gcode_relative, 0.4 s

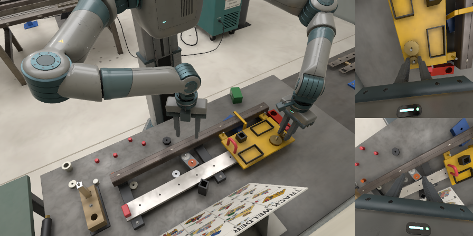R 504 -195 178, 0 0 -100, 62 78 0, 57. L 661 176 81, 0 0 -100, -100 10 0, 26. Base. Camera 926 -448 835, -58 30 -76, 51 86 -5

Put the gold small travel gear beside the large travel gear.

T2 G91 G1 X-0.1 Y0.2 Z-7.2 A0.1 B0.1 C0.0 S0.3
